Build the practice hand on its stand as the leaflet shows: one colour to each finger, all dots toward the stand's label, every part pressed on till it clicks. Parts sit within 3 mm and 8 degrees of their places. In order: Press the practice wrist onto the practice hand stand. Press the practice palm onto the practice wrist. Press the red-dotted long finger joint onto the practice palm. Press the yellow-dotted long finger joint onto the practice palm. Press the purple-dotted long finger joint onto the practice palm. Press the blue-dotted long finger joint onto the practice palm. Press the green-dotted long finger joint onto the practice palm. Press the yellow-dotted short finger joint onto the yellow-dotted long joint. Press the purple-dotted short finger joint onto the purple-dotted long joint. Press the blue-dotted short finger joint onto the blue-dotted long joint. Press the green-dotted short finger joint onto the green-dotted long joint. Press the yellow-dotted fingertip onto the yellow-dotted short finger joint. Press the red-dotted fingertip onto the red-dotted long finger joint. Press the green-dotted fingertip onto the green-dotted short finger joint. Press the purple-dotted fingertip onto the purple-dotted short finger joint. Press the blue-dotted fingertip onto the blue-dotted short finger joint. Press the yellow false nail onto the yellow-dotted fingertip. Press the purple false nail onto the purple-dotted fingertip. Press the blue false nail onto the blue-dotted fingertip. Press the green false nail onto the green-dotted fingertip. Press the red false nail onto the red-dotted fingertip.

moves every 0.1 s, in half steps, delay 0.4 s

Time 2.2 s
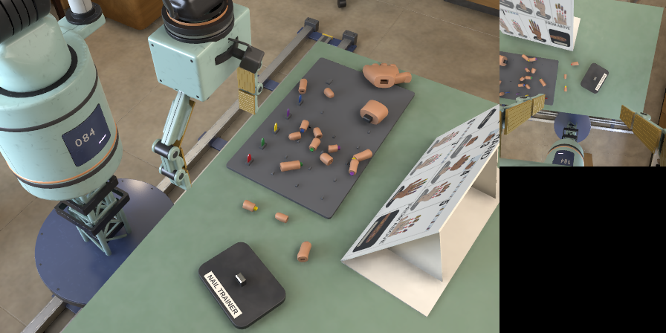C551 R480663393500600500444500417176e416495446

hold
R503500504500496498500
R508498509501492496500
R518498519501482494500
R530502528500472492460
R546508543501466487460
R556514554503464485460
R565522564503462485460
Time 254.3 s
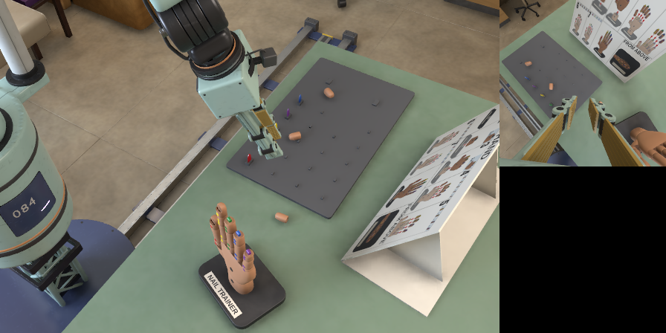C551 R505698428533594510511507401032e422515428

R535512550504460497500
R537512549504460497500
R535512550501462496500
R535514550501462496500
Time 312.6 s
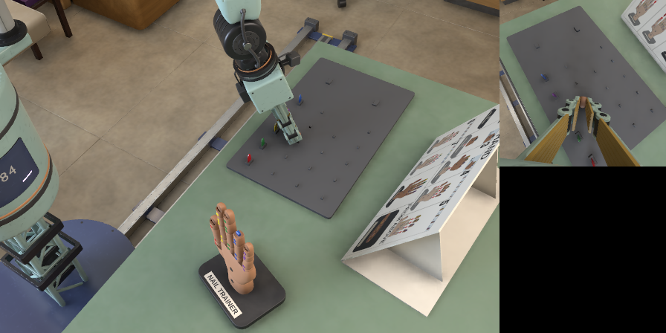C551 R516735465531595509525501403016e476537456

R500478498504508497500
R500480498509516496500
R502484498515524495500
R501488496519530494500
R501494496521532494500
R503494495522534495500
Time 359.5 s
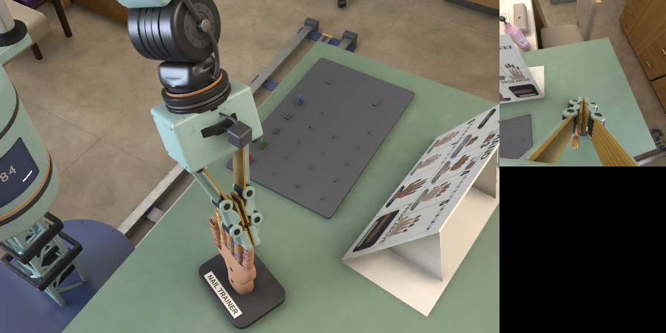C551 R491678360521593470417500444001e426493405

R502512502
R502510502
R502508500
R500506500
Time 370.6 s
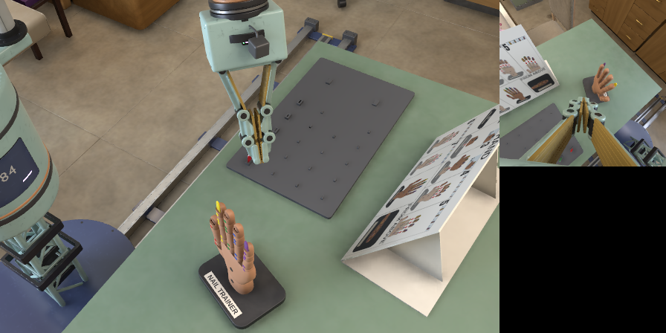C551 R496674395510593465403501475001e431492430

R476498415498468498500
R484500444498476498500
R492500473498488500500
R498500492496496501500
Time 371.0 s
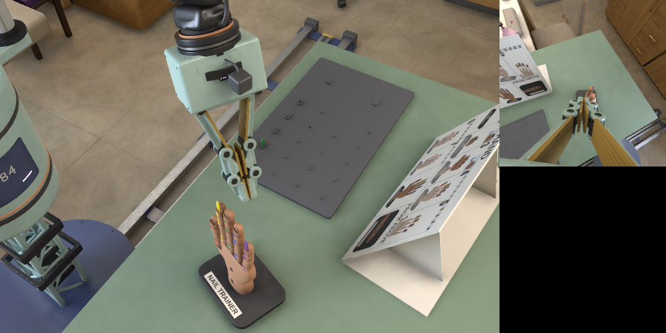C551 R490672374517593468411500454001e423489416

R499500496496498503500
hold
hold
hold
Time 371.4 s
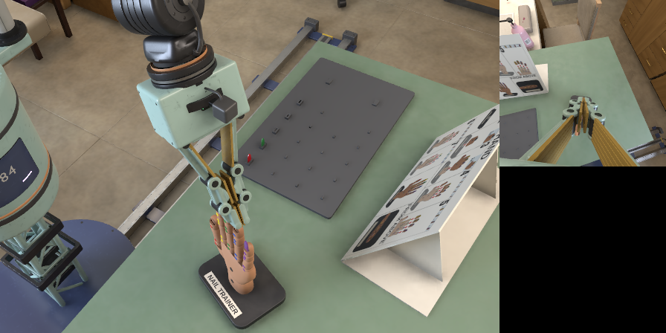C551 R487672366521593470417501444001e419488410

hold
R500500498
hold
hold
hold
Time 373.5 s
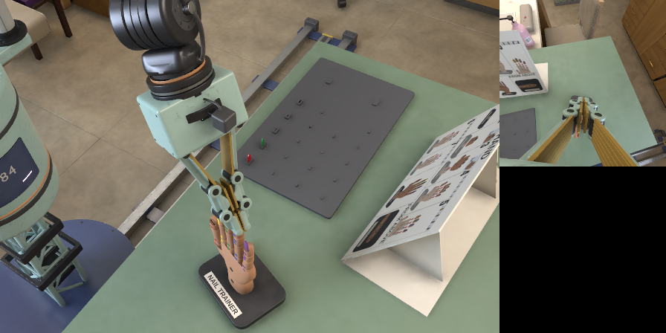C551 R487676366523593471418503443001e423490408

R502518498
R500500500
hold
R502498500
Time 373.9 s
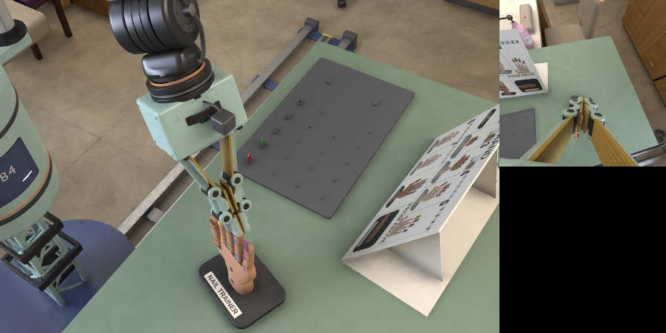C551 R487677366524593471418503443001e424491408

hold
hold
hold
R500500500500500500510
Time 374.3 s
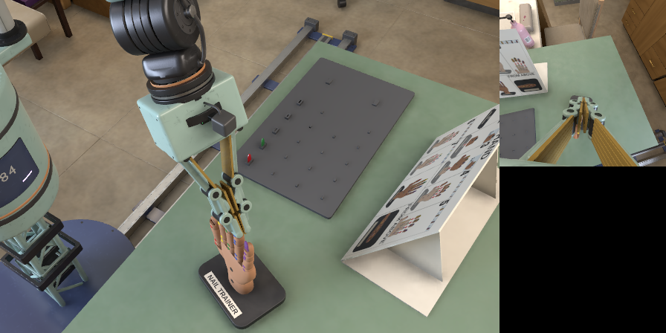C551 R487677366523593471418503443001e423491408

R500500500500500500506
hold
hold
hold
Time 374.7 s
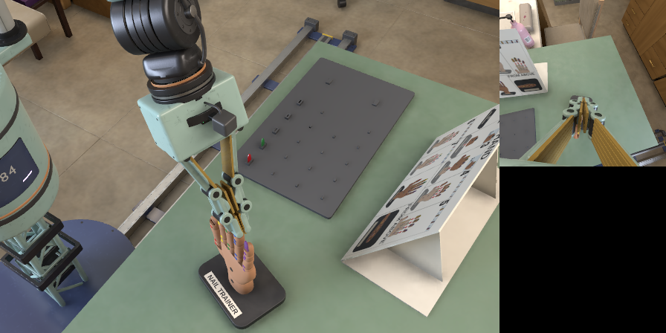C551 R487677366523593471418502443003e424491408

hold
R500492502500500498500
R500480502499500496500
R499466506499500494500
R501460514499502494500
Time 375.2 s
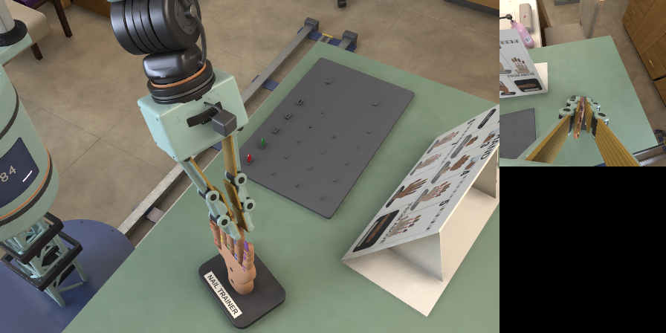C551 R487677366523593471418502443012e424491408

R508468537499504496500
R513484561498510498500
R519506580498520500500
R517518592500530502510
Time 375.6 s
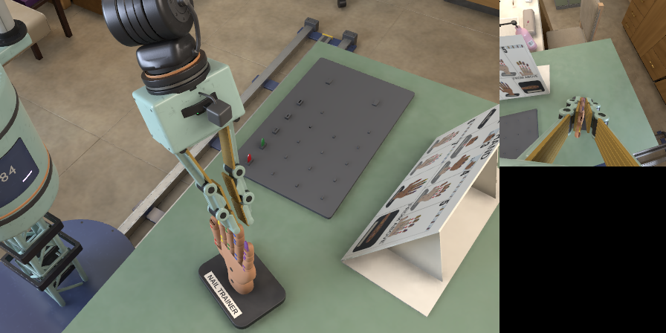C551 R488671367527592470418505443012e418487411

R519528598502536502500
R517534601502538502500
R516542603503538504500
R518544605503536504500
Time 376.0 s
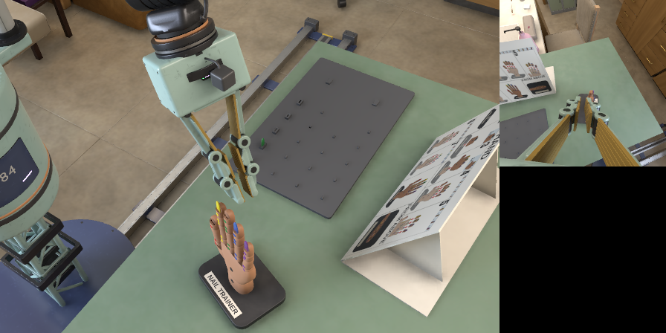C551 R491671382523591466411505455012e421487422

R518546607504536501500
R516548605504534501500
R516550603504534501500
R517554601504534501500
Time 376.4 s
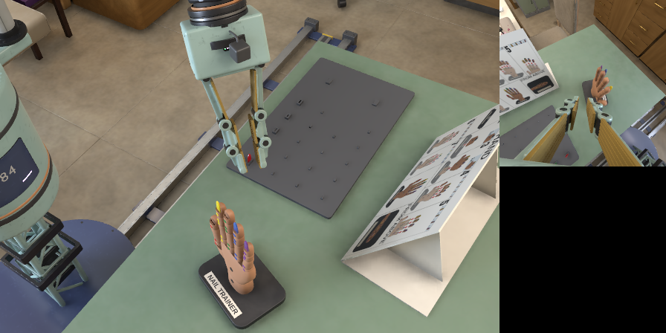C551 R494678404511591461402504481022e434494437

R517556601504536501500
R514558597505536503500
R514562595507536503500
R513566591506538501500
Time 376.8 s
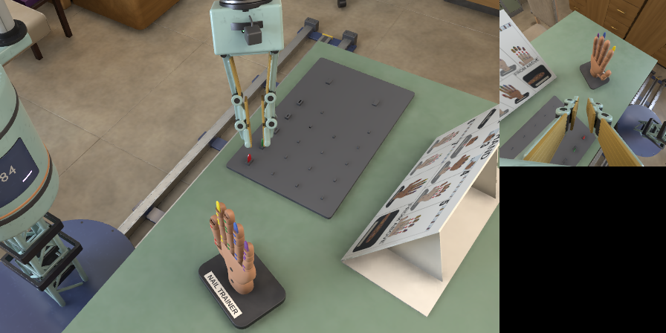C551 R497688426501592460400504507022e447504453

R511568583506538501500
R508570576504538501500
R503578565504534499500
R501582555506526499500
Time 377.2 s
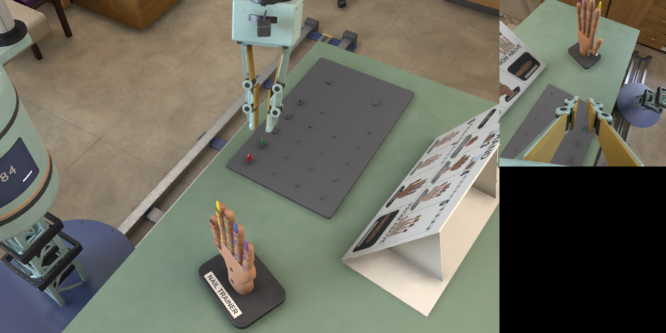C551 R500701446489592462406502533022e458517466

R499564533506514499500
R501536512506506499500
R501514504
hold
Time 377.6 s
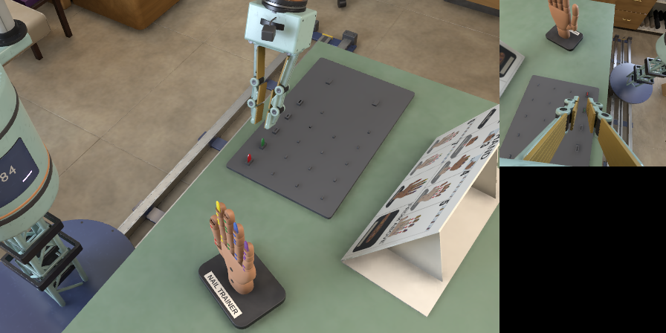C551 R500716461479592466416501555022e469532475

R500504500
hold
hold
hold
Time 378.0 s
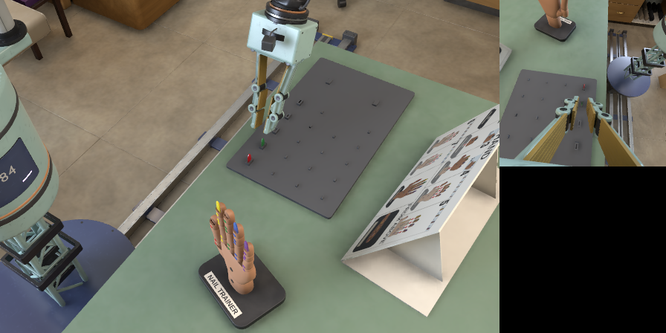C551 R500721463479592468418501557022e471536476

hold
R496516493500500500492
R493532487
R493540485
R494532489
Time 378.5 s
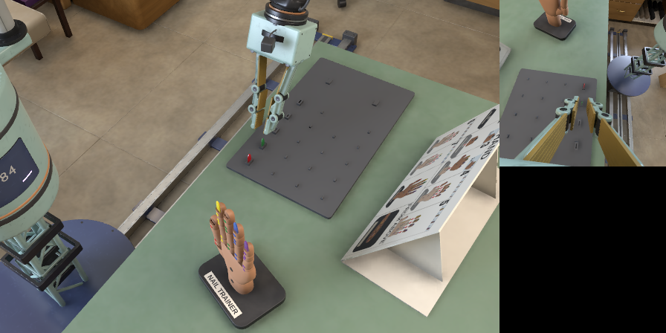C551 R500722463479593469418500557022e471536476

R494524491
R497516495
R497508496
hold
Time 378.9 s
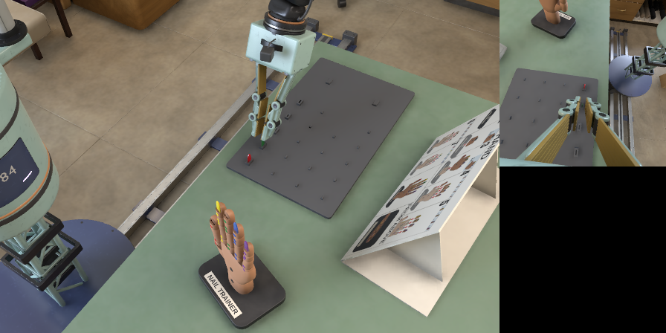C551 R499728460478593469418500557014e475541475

R500502500
R500502500
hold
hold
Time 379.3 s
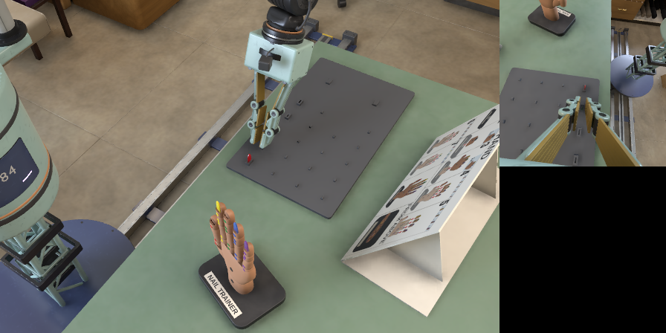C551 R498731459479593469418500557014e476542475

R500500500500500500486
hold
hold
hold
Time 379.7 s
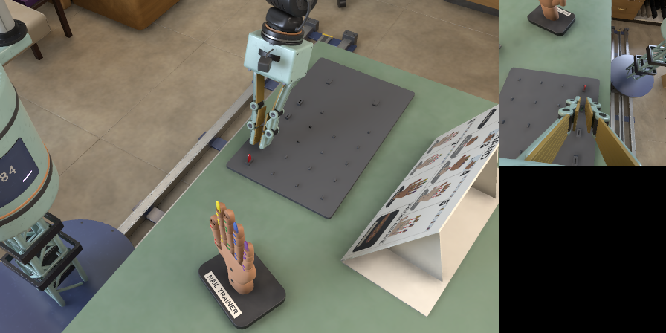C551 R498731459479593469418500557014e476542475

hold
hold
hold
hold
R500492500
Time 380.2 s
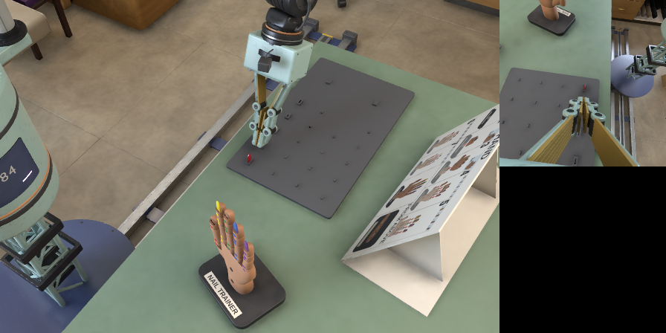C551 R498731459479593469418500557001e476542475

R500480500
R500462498500498500500
R499448494500494500500
R496430482500488502500
R496416470500480502500
R492410453500472502500
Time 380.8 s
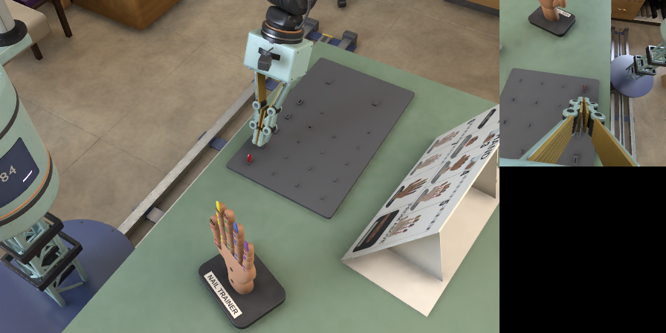C551 R498728459479593469418501557001e474539474

R489410439498470502500
R489416427496470501500
R487422421496470501500
R486428415496470501500
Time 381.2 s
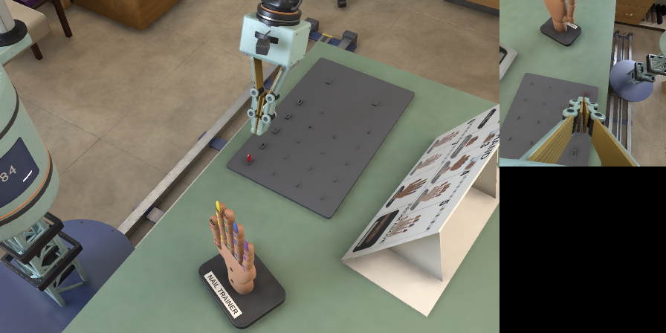C551 R498713455483593468412500547001e464524469

R485432409496470503500
R484438405495472503500
R484444403494472501500
R483448401496472501500
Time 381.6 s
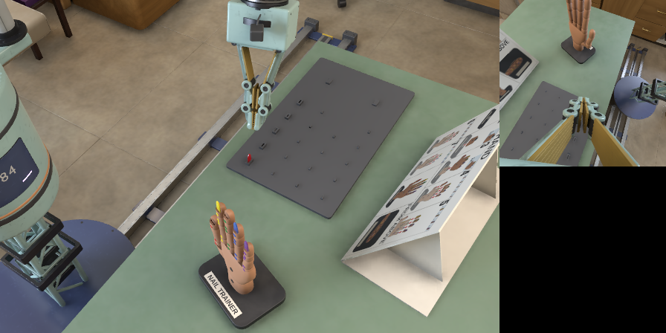C551 R495696440491594466403501526001e451508458

R483452399496472501500
R483456397496470501500
R484460395496468501500
R482464393496468501500
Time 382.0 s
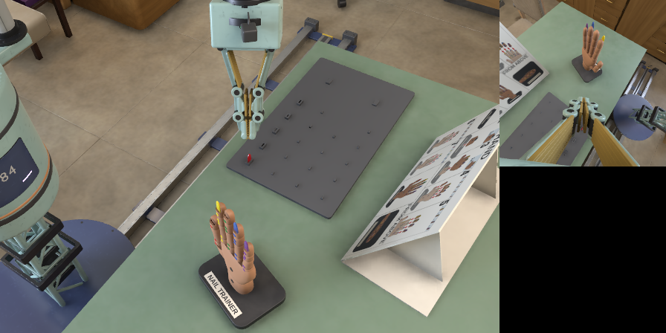C551 R492683420498593464400500505001e439497445

R484468393496466499500
R483476399496464499500
R485480407496464499500
R485490421496464501500
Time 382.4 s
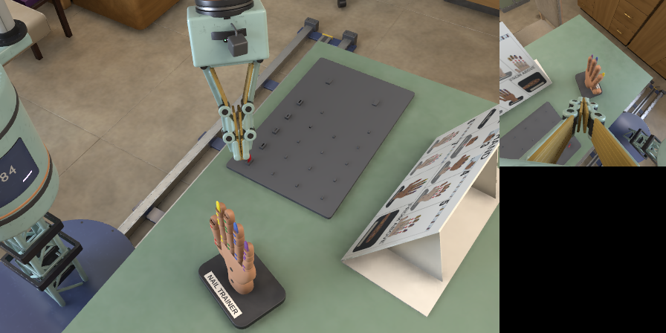C551 R488674399506593465402500482001e427490431

R491496439496466501500
R494500462498476500500
R496500482498488500500
R499500494498496500500
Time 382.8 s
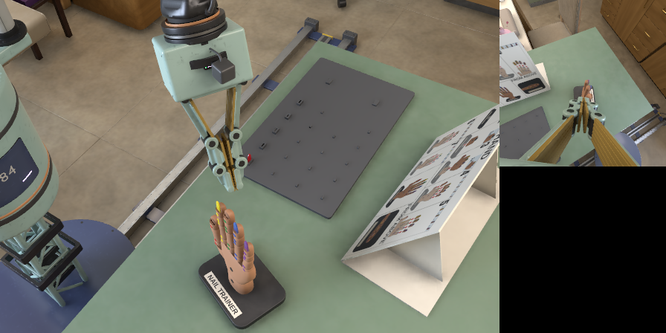C551 R485670379516593467409501458001e418486418

R502500498498498500500
R502502498
hold
hold
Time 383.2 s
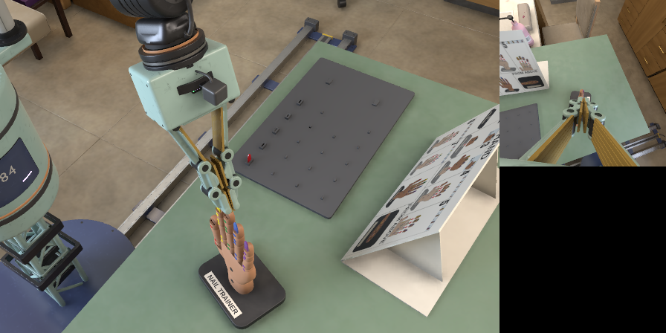C551 R483669372520593470417500444001e416485414

hold
hold
hold
hold
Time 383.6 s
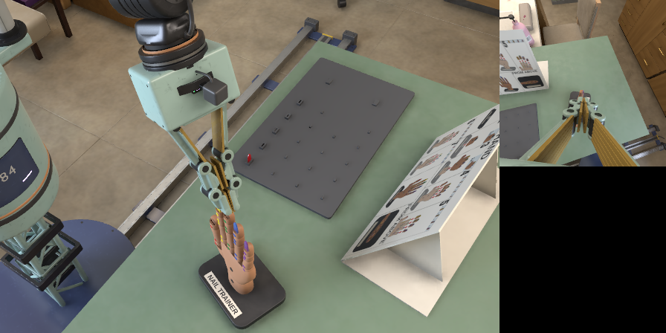C551 R484670371520593469417500444001e416486414

R500502498500498498500
R500504498501498496500
R500506498
hold
R500506500
R500508500
R500510500500498500500
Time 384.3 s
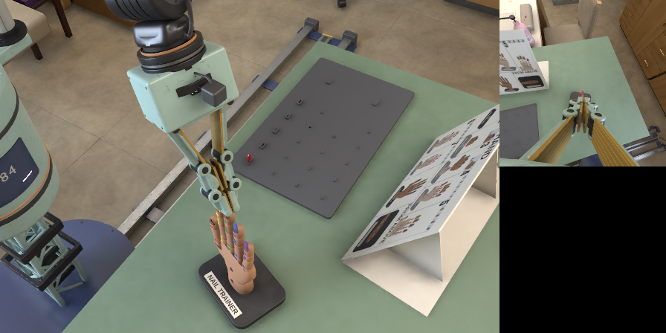C551 R484670371522593470418501443001e416486413

R500512502
R500510502
R502510502
R500508500
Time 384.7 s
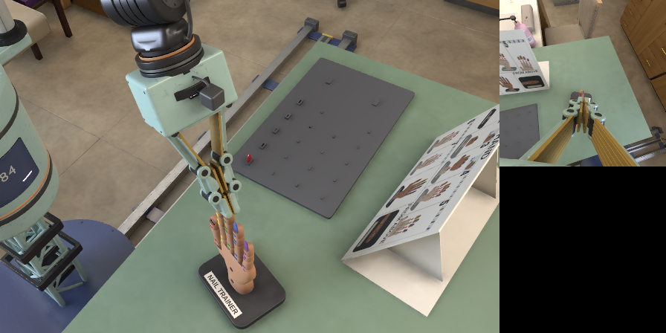C551 R484672371522593470418501443001e418487413

R500508500
R500508500
R500510500
R500512500
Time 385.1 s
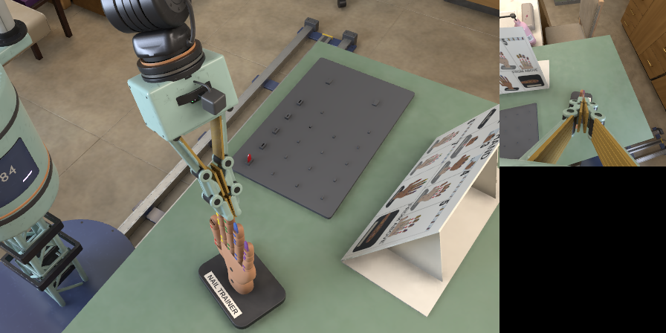C551 R484674371523593470418501443001e420488412

R502516498
R504518497
R502500500
hold
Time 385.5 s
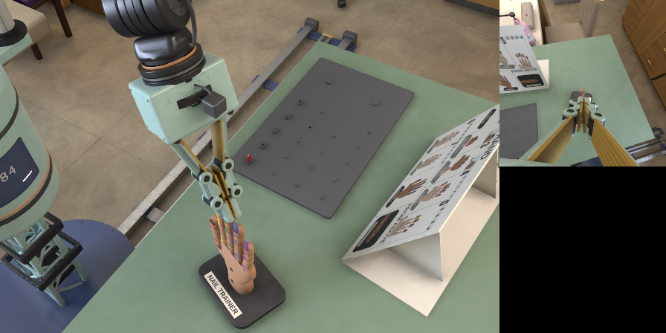C551 R484675371523593470418501443000e421488412

hold
hold
hold
hold
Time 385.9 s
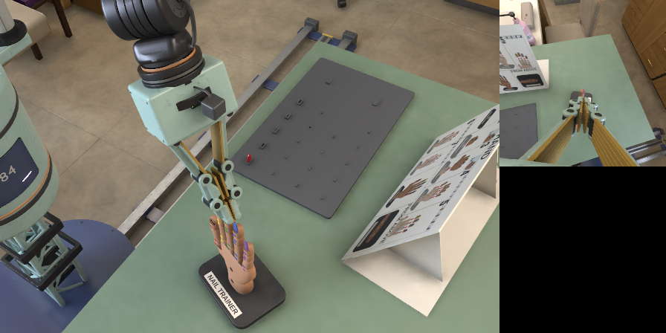C551 R484675371523593470418502442001e421488412

R500500500500500500510
R500500500500500500506
hold
hold
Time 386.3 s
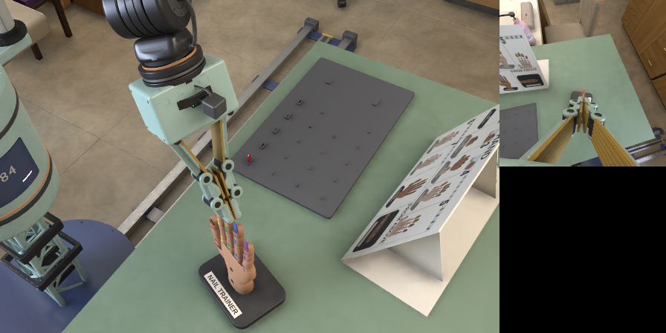C551 R484675371523593470418501442000e421488412

hold
hold
R500494500
R500484500500500498500
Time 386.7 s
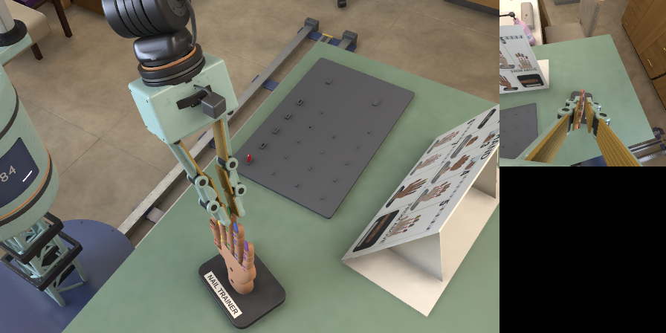C551 R484675371523593470418502442012e421488412

R500468500499502494500
R500462502501504494500
R499466506507508492500
R501476512512514491500
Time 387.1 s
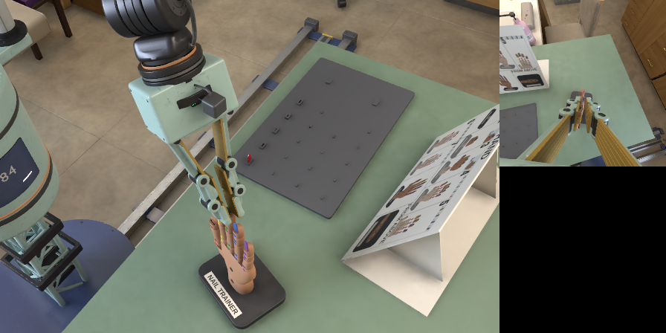C551 R484674371523593470418502442012e419487412

R502490520519520492500
R506498527523522491500
R509506533524522489500
R508510537524522489500
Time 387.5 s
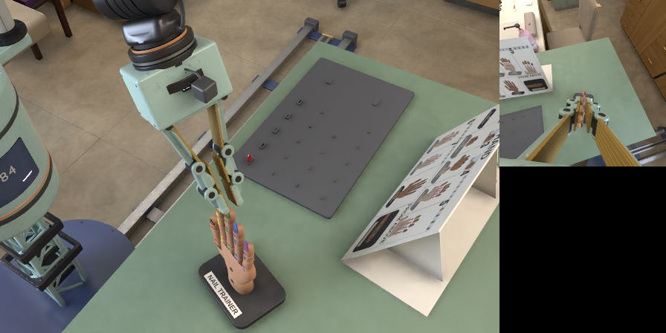C551 R484667373527592472415509448012e412483414

R507512543524520489500
R509514545522518487510
R509518543518516490500
R509520541514512491500
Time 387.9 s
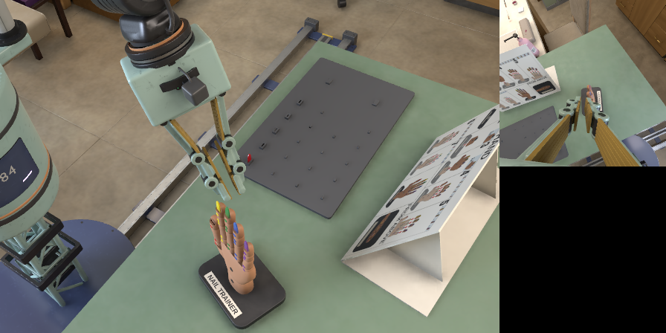C551 R485667379529594482409522465012e410483414

R507522542511510492500
R505522544508512490500
R508524549508512490500
R512528559506514491500
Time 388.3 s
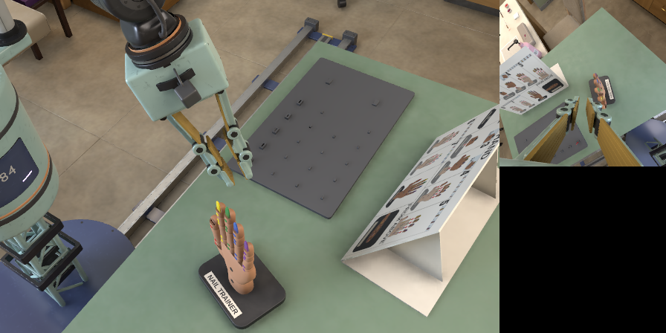C551 R488669388534594490407531479022e412483414

R513530561505514493500
R513530563501510494500
R513530561499508496500
R513532563495508497500
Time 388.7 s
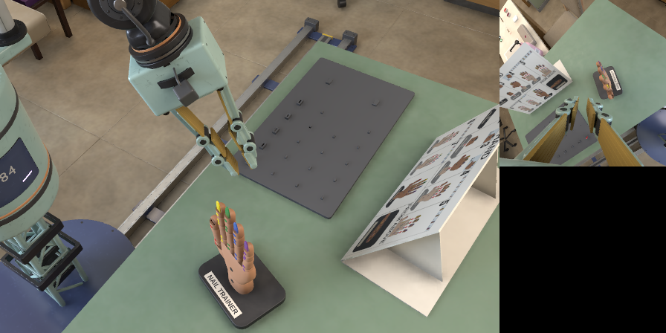C551 R489673397538592491408537488022e416485416

R513534563493506497500
R514536565490506500500
R512536565488504501500
R512538565484504503500
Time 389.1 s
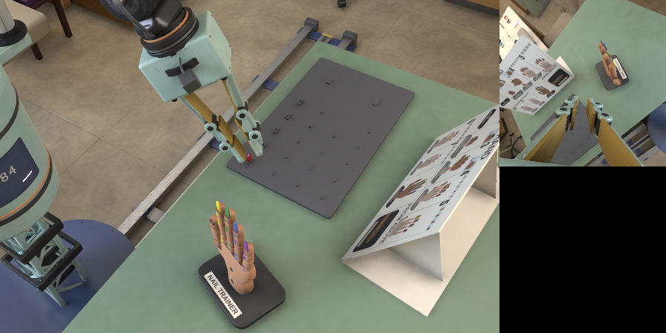C551 R492680409540591487409540495022e426489425

R511538561482504504500
R511540561480506504500
R510540559478506505500
R510542557477508507500
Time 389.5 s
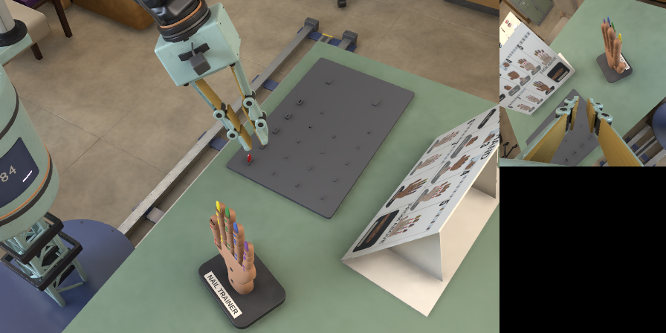C551 R495687423539589477408539495022e438496441

R509542553477510507500
R506542550479514508500
R504542548479516508500
R503542542482520510500
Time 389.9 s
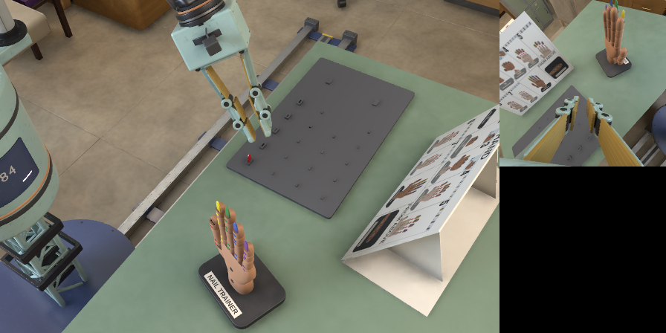C551 R497696435535586462406535493022e448507462

R502542540484524512500
R501542535488528511500
R498542529492530512500
R495538526497532513500
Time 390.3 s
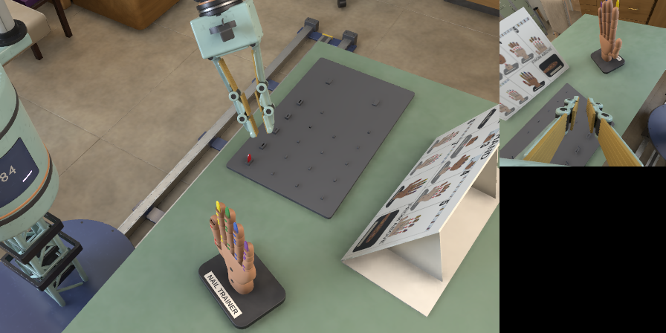C551 R498704445524581447404528500022e456520481

R494536520501534514500
R493534514505536515500
R491532508509536514500
R493528506511536514500
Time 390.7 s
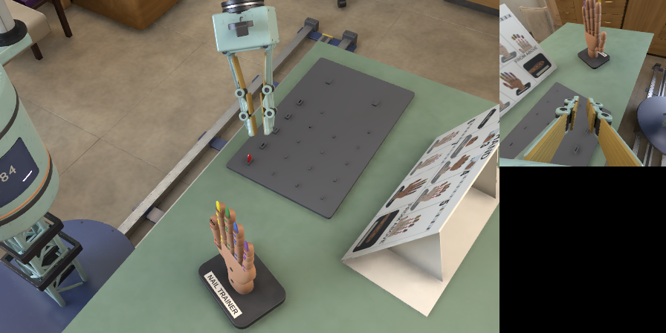C551 R497713451504578438404520519022e464533491

R493526506515534515500
R496522501515530513500
R498514498510520508500
R498506498507510503500
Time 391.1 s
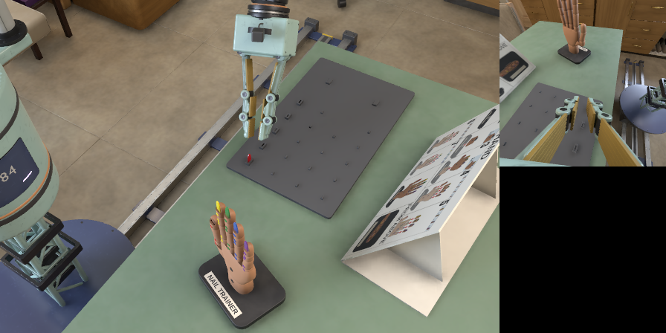C551 R495719454481580443410509543022e472542487

hold
R501498496502502500500
hold
R500502500
